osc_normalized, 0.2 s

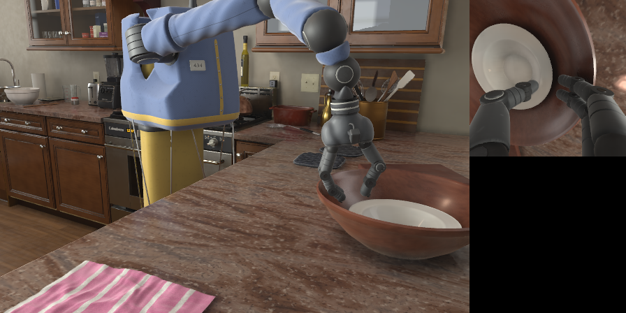R 1009 -215 126, 12 12 -99, -72 -68 -17, 34, tips 0 -29 176, 15 28 178, -15 28 178. Camera 1487 -969 425, -74 62 -25, 64 77 1

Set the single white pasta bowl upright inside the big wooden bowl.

[-0.026, -0.017, 0.186, 0.147, -0.157, -0.001, 0.55, 0.000, 0.000, 0.000, 0.000, 0.000, 0.000, 0.000, 0.000, 0.000]
